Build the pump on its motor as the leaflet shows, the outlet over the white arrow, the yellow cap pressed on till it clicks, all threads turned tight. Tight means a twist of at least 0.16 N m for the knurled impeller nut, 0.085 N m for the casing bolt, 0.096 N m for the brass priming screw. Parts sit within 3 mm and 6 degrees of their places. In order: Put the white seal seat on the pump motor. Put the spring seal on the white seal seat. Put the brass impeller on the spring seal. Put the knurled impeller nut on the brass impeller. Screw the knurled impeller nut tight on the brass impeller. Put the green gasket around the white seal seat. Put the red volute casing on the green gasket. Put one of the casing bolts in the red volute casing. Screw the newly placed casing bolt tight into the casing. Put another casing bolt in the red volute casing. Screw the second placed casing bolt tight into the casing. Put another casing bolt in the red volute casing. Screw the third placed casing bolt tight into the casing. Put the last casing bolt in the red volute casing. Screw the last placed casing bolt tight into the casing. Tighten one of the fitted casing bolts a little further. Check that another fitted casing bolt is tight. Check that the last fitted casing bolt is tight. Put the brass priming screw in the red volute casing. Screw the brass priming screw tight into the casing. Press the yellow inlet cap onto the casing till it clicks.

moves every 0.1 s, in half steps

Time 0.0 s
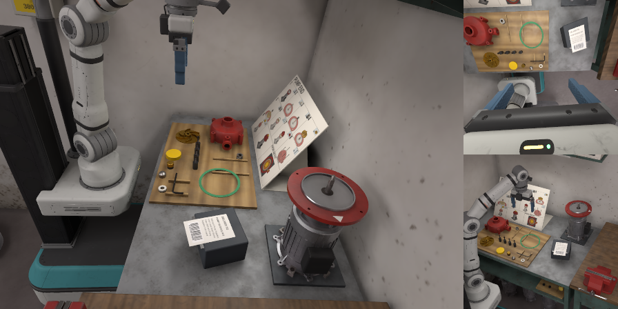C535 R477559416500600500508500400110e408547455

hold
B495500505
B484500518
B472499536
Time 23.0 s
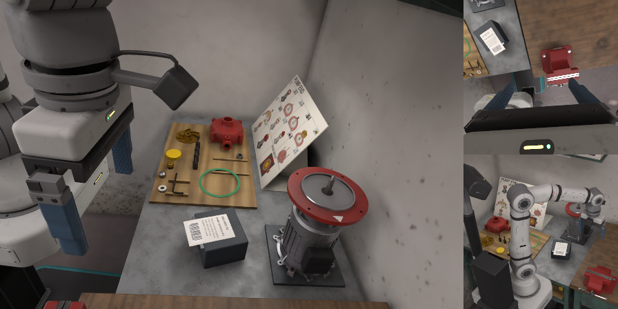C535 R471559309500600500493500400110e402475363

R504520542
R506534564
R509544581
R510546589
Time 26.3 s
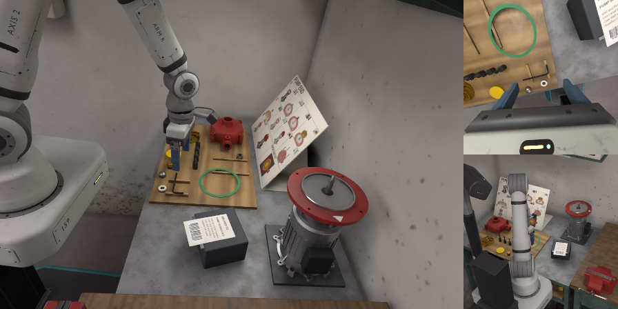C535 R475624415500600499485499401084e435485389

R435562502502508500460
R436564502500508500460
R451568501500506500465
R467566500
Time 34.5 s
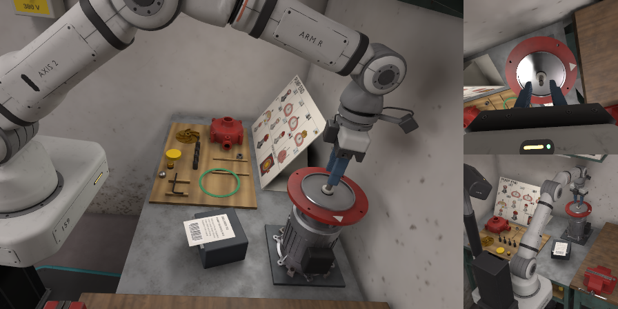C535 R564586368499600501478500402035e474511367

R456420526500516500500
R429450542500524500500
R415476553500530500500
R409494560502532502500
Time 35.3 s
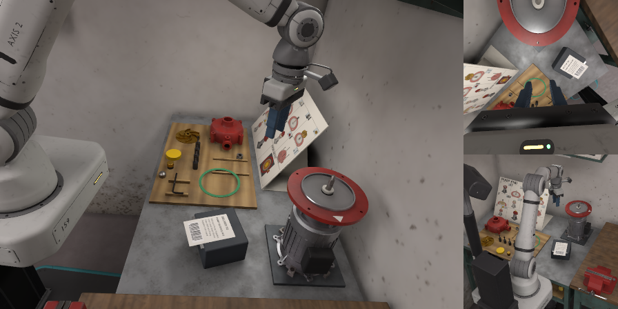C535 R533581395499600500437500423035e450490376

R472540596500536500500
R483544601502534500500
R489548600502534500500
R490548598500534500500
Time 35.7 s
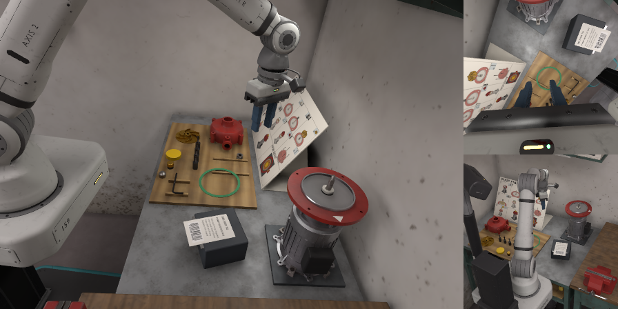C535 R529591416499600500419500442035e451493385

R489546600500532500500
R488548599502532500500
R489548600502532500500
R489548600502532500500
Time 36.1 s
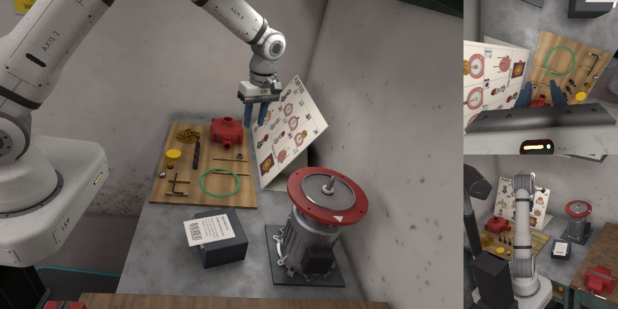C535 R527601438499600500407499463035e455499397

R490550598500532500500
R489554594500532500500
R490564586500530498500
R492576576502526498500
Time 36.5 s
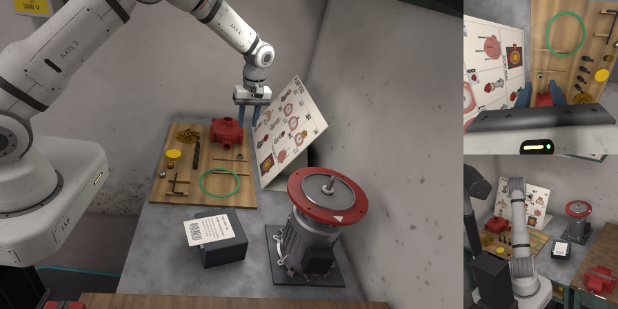C535 R525614458499600500401499486035e460509410

R493590558502520500500
R494598542502514500500
R498600524
R498596512500502498500
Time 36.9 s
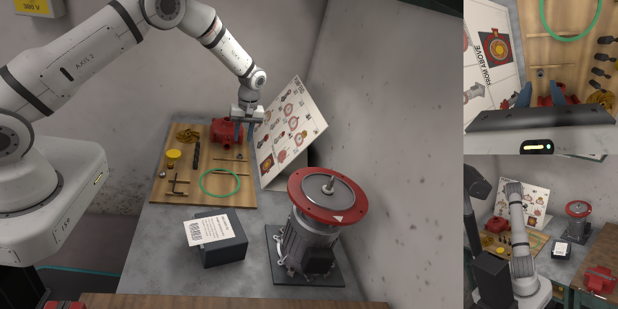C535 R524635466499600500400499494035e465522418

R500574502
R500548500
R500522500
R498508500
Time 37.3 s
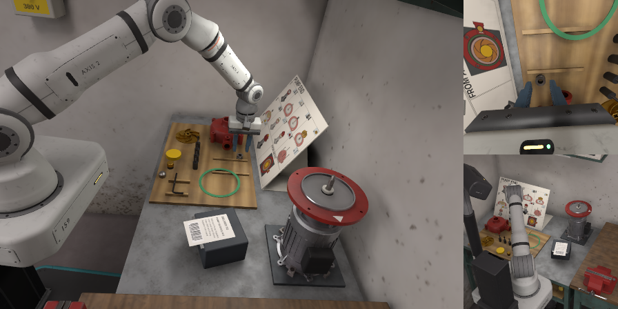C535 R524644466500600500400500495035e468529421

hold
hold
hold
hold
R502516502
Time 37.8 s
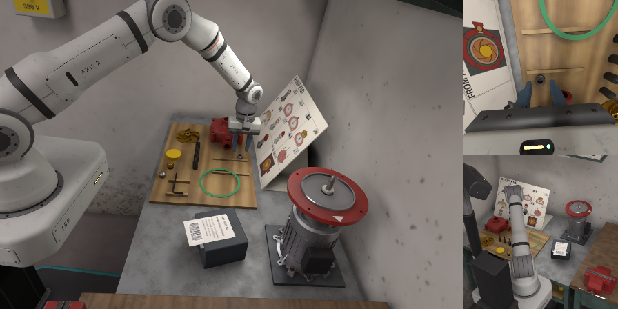C535 R524645466500600501400500495035e468529421

R504532503
R502538502
R500532500
R500520500
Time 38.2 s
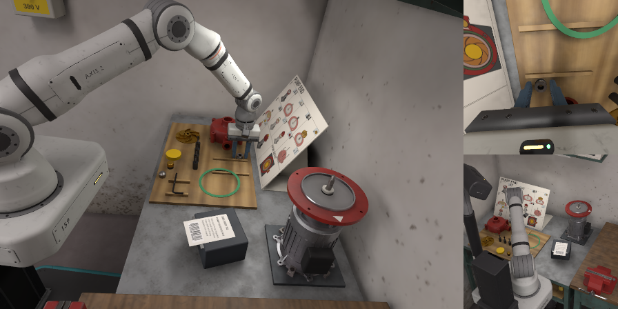C535 R525652466500600500400500495035e469534423

hold
hold
R498498500500500500465
hold
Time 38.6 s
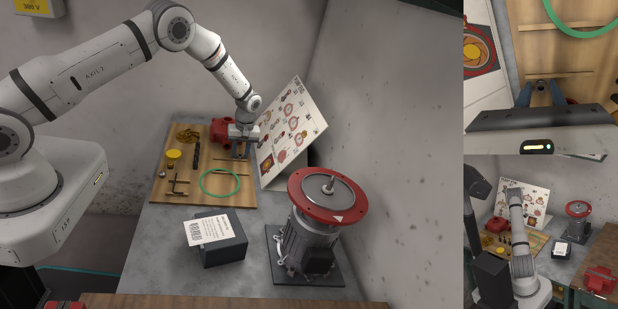C535 R525652466500600500400500495033e470534423

hold
R500500500
hold
hold
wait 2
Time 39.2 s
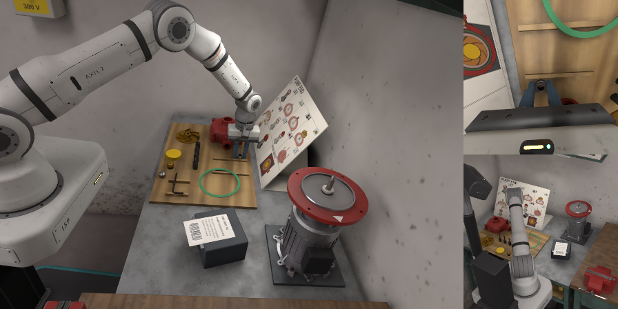C535 R525652467500600500400500495022e470534423

R500476498
R503450494
R508426479
R516416460
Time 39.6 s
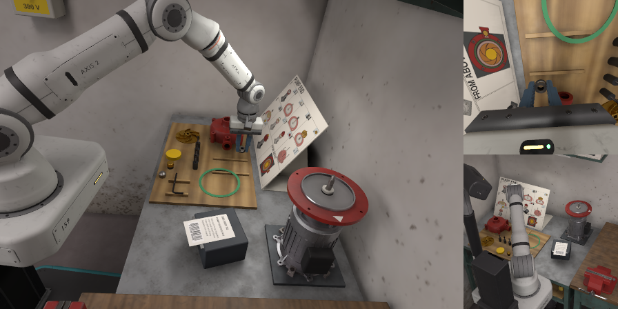C535 R526641463500600501400500495022e468528420

R526420440
R530432424
R534438419
R536438417
